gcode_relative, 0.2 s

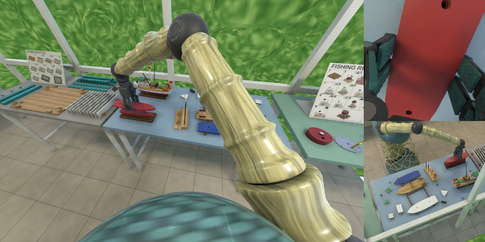R 839 209 906, 0 -1 -100, 93 -37 0, 75. Base. Camera 131 -13 1408, 70 -12 -71, -16 -99 0

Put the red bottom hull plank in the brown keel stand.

G91 G1 X-0.8 Y-0.9 Z-4.8 A0.1 B0.5 C0.0 S65.4
